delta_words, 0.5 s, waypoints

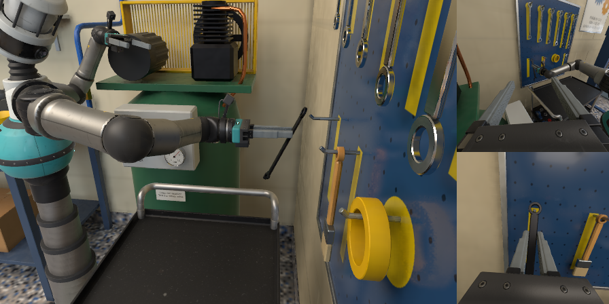R 149 274 749, 99 0 -14, -14 0 -99, 17. L -319 93 1146, 77 12 -63, -62 -12 -78, 80. Camera 1434, 0 40 92, 100 1 0

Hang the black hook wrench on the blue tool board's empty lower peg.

R right 22 down 9 near 3 tipright 1 close 17 L right 0
